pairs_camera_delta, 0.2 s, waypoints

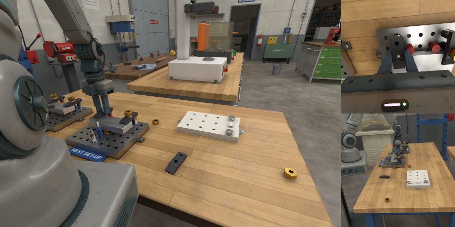R -265 -12 643, 3 90 45, 92 15 -35, 27. Base. Camera 342, -3 -90 -44

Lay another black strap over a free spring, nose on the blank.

position x=+1 y=+3 z=+1 rotation rx=-0.3 ry=+0.1 rz=+0.2 grip=-10 | base forward=+0 left=+0 turn_left=+0.0
